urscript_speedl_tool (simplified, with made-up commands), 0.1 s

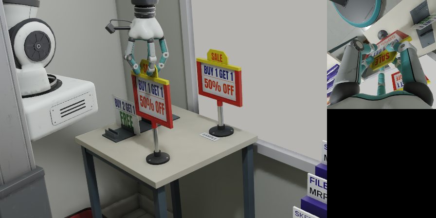R -89 410 1412, -9 100 -3, 77 9 63, 42, tips 0 -30 146, 29 -7 147, 17 23 146, -17 23 146, -28 -8 146. Base. Camera 707, -3 36 93, 100 9 0

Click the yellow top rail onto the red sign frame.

speedl(in_tool([0.008, -0.009, -0.136, -0.08, -0.03, 0.00]), a=5)
rq_move(161)
set_thumb([0.000, -0.032, 0.000])
set_index([0.034, -0.010, 0.000])
set_middle([0.020, 0.030, 0.000])
set_ring([-0.020, 0.033, 0.000])
set_little([-0.032, -0.015, 0.000])
set_base([0.000, 0.000, 0.00])
